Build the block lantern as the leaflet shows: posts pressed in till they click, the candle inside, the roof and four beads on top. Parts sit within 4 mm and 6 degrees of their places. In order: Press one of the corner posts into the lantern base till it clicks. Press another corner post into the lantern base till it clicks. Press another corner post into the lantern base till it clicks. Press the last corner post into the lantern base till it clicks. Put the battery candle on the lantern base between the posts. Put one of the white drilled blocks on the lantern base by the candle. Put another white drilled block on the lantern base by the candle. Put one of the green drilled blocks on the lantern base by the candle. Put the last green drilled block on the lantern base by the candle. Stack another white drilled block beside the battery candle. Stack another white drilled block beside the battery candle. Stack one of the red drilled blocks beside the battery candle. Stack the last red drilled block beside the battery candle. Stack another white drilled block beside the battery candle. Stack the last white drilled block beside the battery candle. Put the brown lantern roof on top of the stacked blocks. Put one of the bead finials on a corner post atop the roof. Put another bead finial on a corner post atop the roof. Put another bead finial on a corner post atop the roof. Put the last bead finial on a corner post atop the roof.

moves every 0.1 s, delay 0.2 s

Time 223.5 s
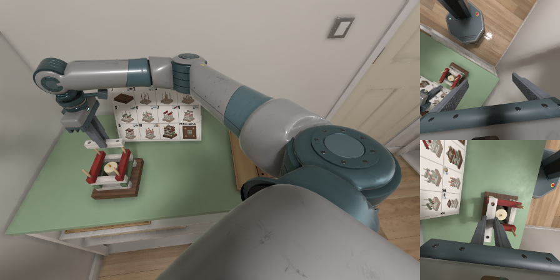C551 R397629351500600500509500400021e480569368 L353566266500600500431500428128e345535190 E454550

hold
hold
hold
R501509500
R501518500
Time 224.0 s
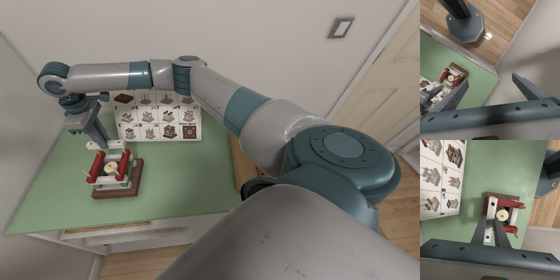C551 R397631351500600500509500400021e480571368 L353566266500600500431500428128e345535190 E454550

R500524500
R500523500
R501520500
R502516500
hold
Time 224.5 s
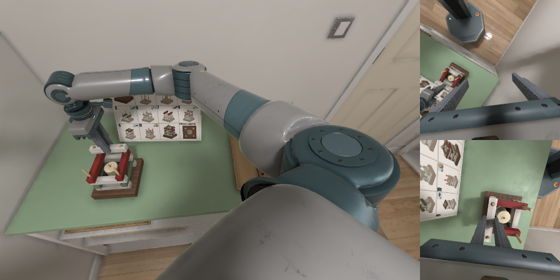C551 R396638351500600500509500400021e480574367 L353566266500600500431500428128e345535190 E454550

R501504500
hold
hold
R501500500500500500514
R501500500500500500507
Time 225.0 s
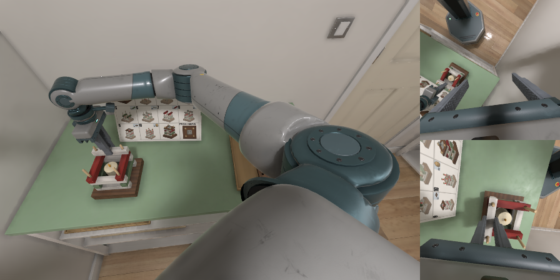C551 R396642351500600500509500400021e480576367 L353566266500600500431500428128e345535190 E454550

R502498500
R502489499
R503477499
R506462499e500479505
R514455499500500500507
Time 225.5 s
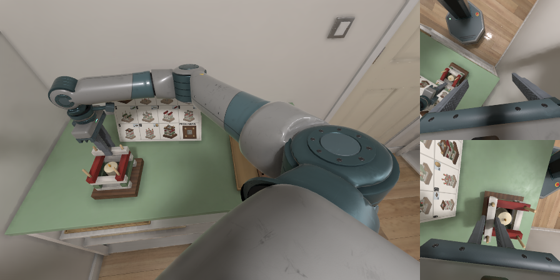C551 R396641351501600500509500400028e480576367 L353566266500600500431500428128e345535190 E454550

R533466497
R552485495500500500500
R567502494
R574510493500501500500
R576513493
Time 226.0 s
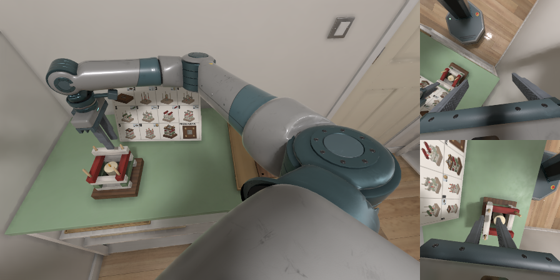C551 R406629350500600500509500400035e486570372 L353566266500600500431500428128e345535190 E454550

R577514492
R576515493e565508514
R576515493
R576516495
R577516497
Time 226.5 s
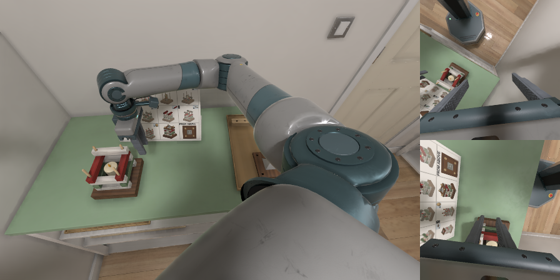C551 R435634348499600501508501400035e511574380 L353566266500600500431500428128e345535190 E454550

R577516499
R576516501499501499500
R576516503
R575516505
R575515507
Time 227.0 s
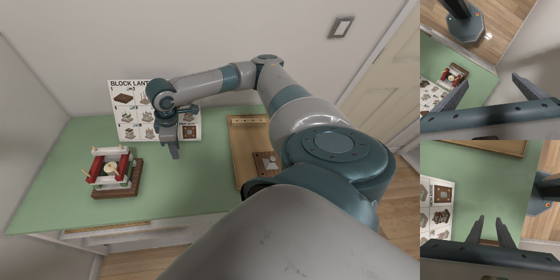C551 R464640348500600501507501400035e539576382 L353565266500600500431500428128e345535190 E454550

R575514508
R575514509
R575513508
R575513507
R575512506
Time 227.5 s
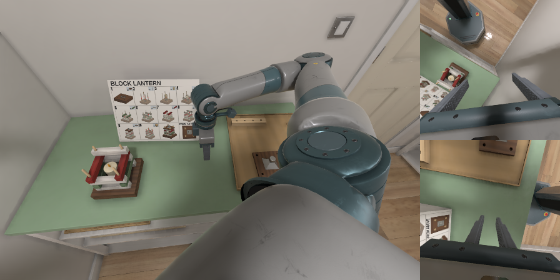C551 R493647351500600500507500400035e571571376 L353565266500600500431500428128e344535190 E454550

R575511503
R575511501500501499500
R575510498
R575510495
R575510491e545455451
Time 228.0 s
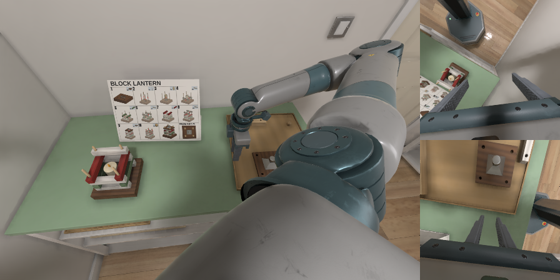C551 R523652354500600500507500400035e600557361 L353565266500600500431500428128e344535190 E454550

R574510487
R573511482
R571511477
R569511470e521462458
R565511466e517467461
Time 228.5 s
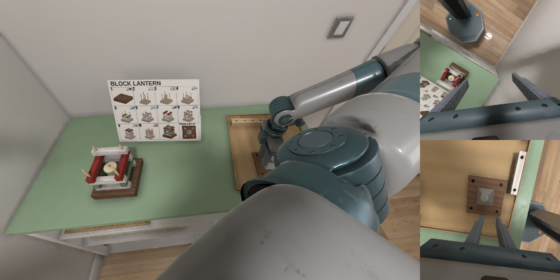C551 R552657350501600500506500400035e617540342 L352565266500600500431500428128e344535191 E454550

R559511463e514474465
R550511464500501500500
R539508472
R528506481
R517503490
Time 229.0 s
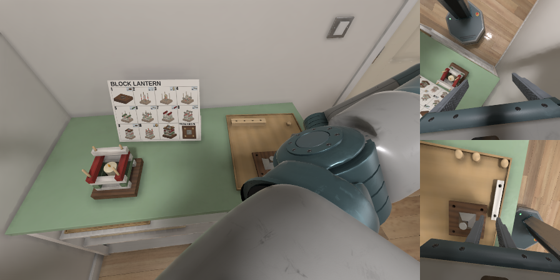C551 R575662338500600500506500400035e624527327 L352566266500600500431500428128e344535191 E454550

hold
hold
hold
hold
hold
hold
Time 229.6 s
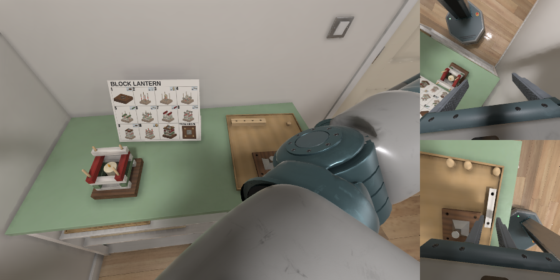C551 R581663334501600500505500400035e625524323 L352566266500600500431500428128e344535191 E454550

hold
hold
R499500499
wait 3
R499505500
R498512501
R497519501
R498523501
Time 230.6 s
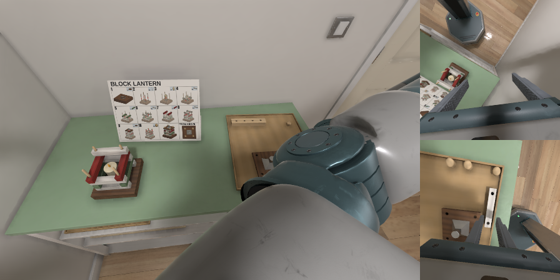C551 R581663334501600500505500400035e625525324 L352566266500600500431500428128e344535191 E454550

R499522500
R500518499e500518508
R500511499501499500500
hold
hold
